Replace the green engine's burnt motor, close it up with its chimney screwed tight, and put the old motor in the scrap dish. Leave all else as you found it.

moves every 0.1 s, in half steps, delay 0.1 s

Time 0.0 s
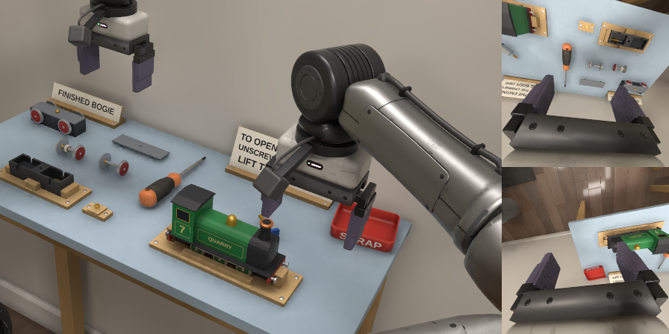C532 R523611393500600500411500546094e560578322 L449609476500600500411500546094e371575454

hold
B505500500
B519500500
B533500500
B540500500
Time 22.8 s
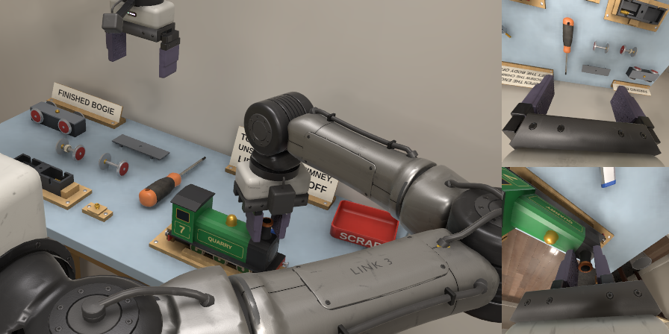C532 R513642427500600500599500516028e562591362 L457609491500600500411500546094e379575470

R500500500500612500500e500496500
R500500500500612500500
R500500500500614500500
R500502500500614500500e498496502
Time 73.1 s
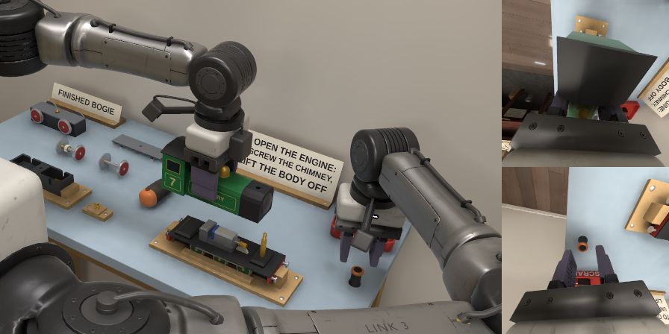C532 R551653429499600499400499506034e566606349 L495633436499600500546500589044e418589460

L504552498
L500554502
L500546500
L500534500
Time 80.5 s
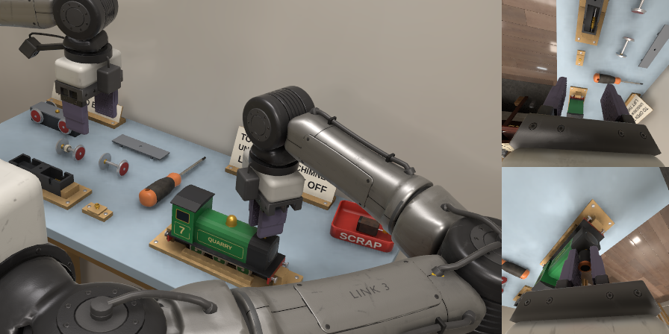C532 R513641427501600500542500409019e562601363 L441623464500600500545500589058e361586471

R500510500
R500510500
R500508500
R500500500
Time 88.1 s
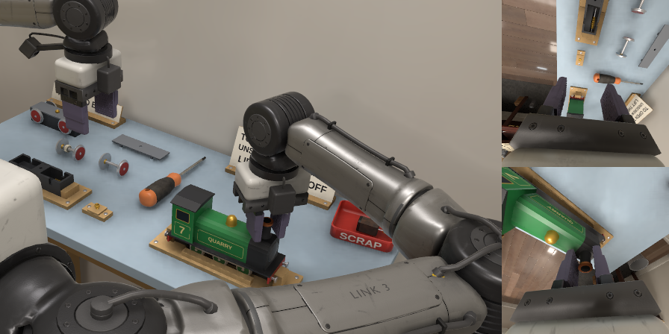C532 R513642427501600500594499535020e562601362 L441623464500600500545500589058e361586471

hold
hold
hold
R500500500500526500500
R500500500500570500500
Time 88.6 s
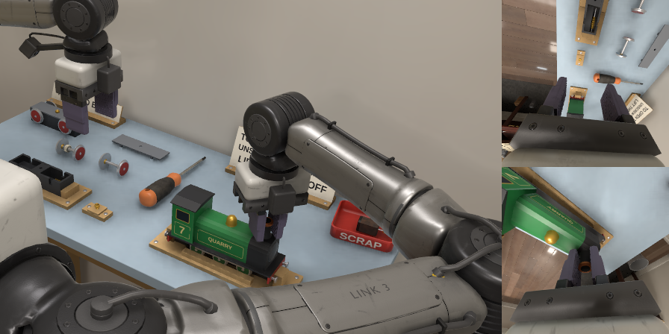C532 R513642427500600500596499528019e562601362 L441623464500600500545500589058e361586471

R500500500500602500500
R500500500500612500500e500502500
R500500500500612500500
R500500500500612500500
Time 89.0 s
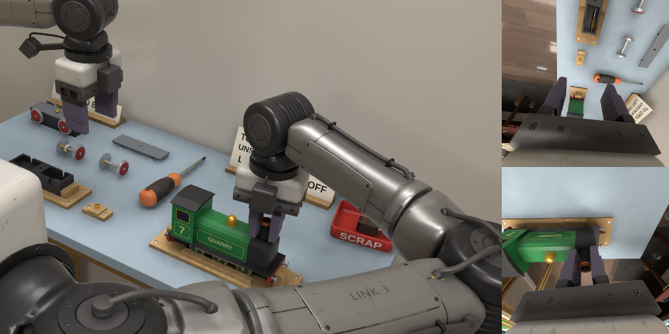C532 R513642427501600500587499450019e562602362 L441623464500600500545500589058e361586471

R500500500500614500500e500500500
R500500500500614500500
R500500500500614500500
R500500500500614500500
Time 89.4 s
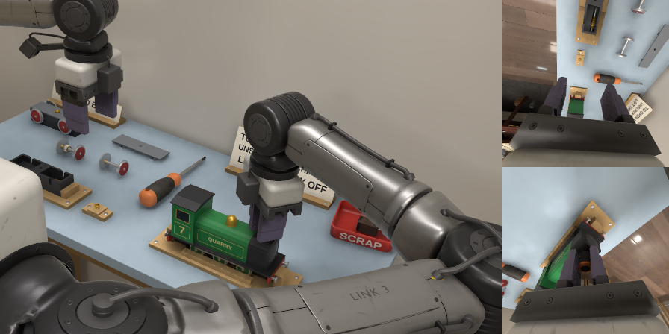C532 R513642427500600500520499402019e562602362 L441623464500600500545500589058e361586471

R500500500500614500500e498498504
R500500500500614500500
R500500500500614500500
R500500500500612500500
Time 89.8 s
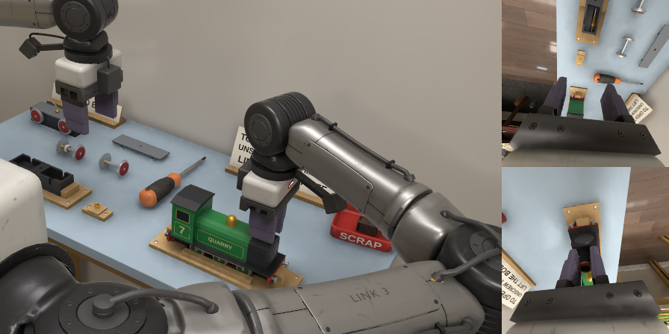C532 R513642427500600499439500421019e562603362 L441623464500600500545500589058e361586471

R500500500500612500500e500500500
R500500502500612500500
R500500502500614500500
R500500500500614500500
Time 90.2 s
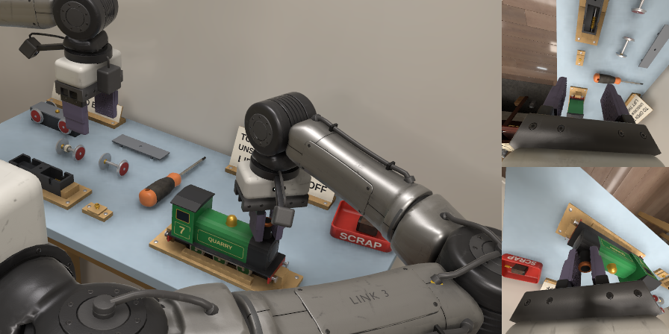C532 R513642427500600500400500494019e562604362 L441623464500600500545500589058e361586471

R500500500500614500500e502500496
R500500500500614500500
R500500500500612500500
R500500500500614502500
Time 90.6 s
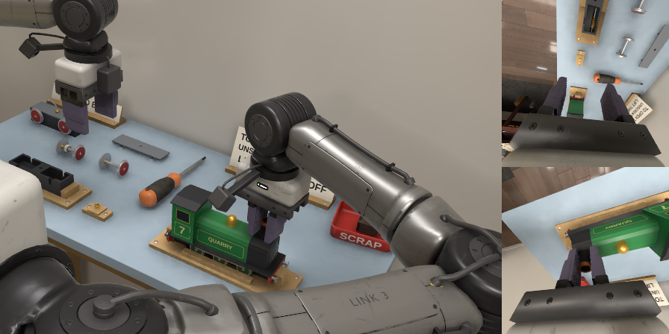C532 R513642427500600500430500571019e562604362 L441623464500600500545500589058e361586471

R500500500500614502500e500502498
R500500500500614500500
R500500500500614500500
R500500500500614500500
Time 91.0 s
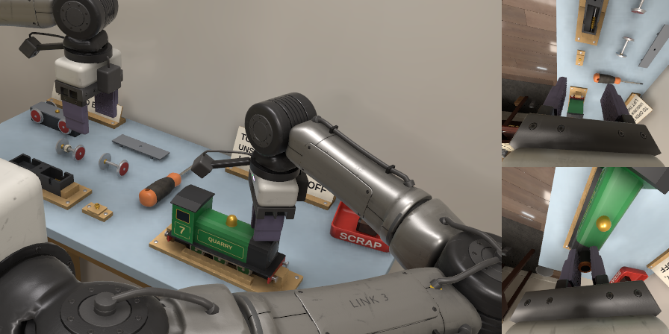C532 R513642427499600501508499600019e562605362 L441623464500600500545500589058e361586471

R500500500500588500500e500500500
R500500500500542500500
hold
hold
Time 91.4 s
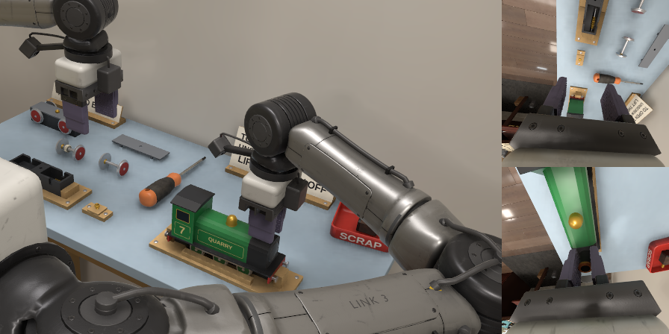C532 R513642427500600501546499589019e562605362 L441623464500600500545500589058e361586471

R500500500500500500510
R500500500500500500509
hold
hold
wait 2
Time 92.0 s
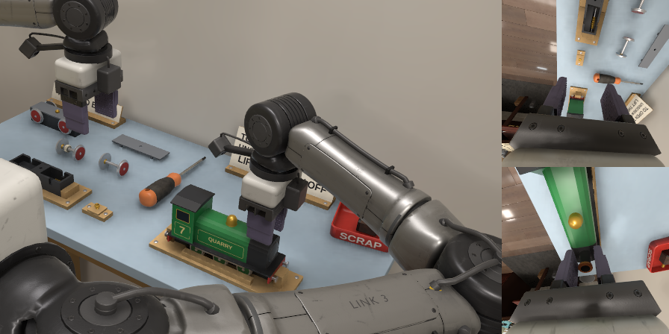C532 R513642427500600501546499589028e562605362 L441623464500600500545500589058e361586471

R500500500500492500500
R500500500500452500500
R500500500500410500500
R500500500500390500500
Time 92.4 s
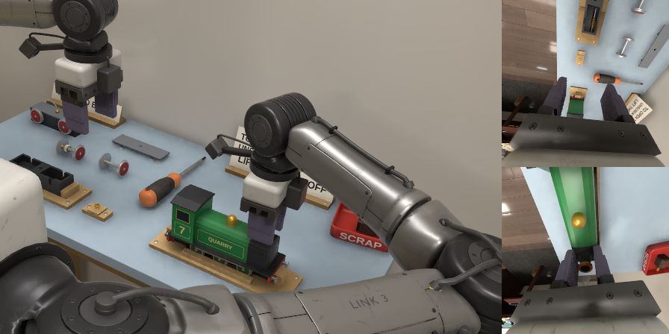C532 R513642427500600501523499597028e562605362 L441623464500600500545500589058e361586471

R500500500500386500500e500492502
R500500500500388500500
R500500498500386500500
R500500500500386500500
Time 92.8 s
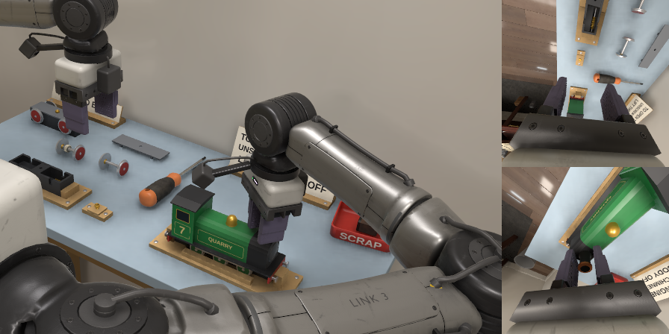C532 R513643427499600500442499582028e562605362 L441623464500600500545500589058e361586471

R500500500500386500500e500492502
R500500500500386500500
R500500500500388500500
R500500500500388500500
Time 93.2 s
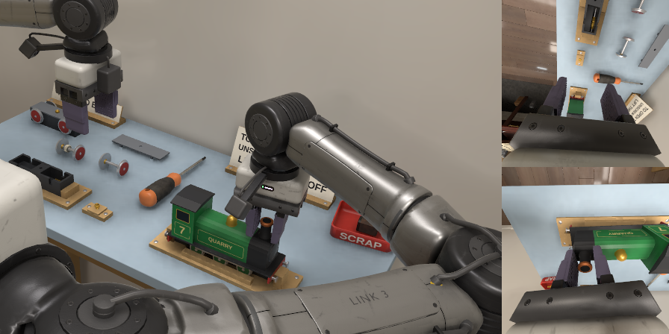C532 R513642427499600499400499510028e562604362 L441623464500600500545500589058e361586471

R500500500500386500500
R500500500500386500500e500490502
R500500500500386500500
R500500500500386500500
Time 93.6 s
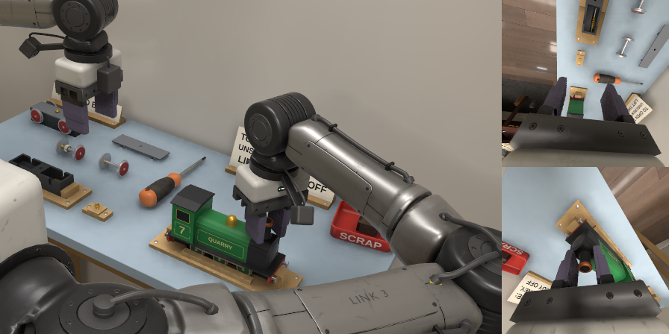C532 R513643427500600499427499432028e562603363 L441623464500600500545500589058e361586471

R500500500500388500500
R500500500500388500500
R500500500500386500500
R500500500500386500500e502490498
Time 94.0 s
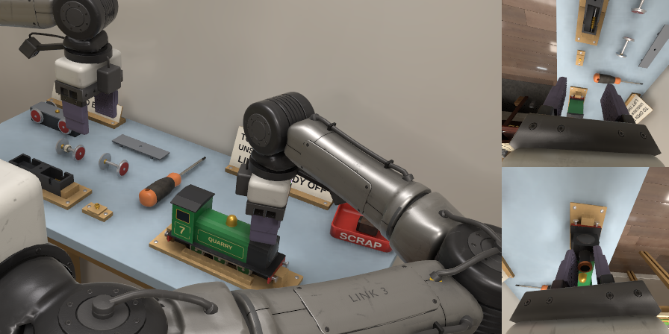C532 R513643427501600499503499400028e562603363 L441623464500600500545500589058e361586471

R500500500502386500500
R502498500500386500500
R500500500500388500500
R500500500500388500500
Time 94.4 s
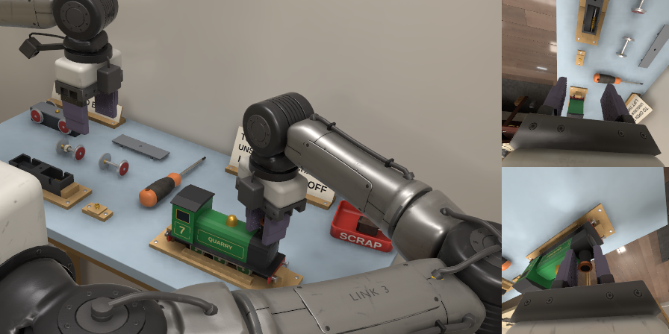C532 R513642427501600500578499437028e562602363 L441623464500600500545500589058e361586471

R500500500500386500500e502494496
R500500500500386500500
R500500500500394500500
R500500500500434500500
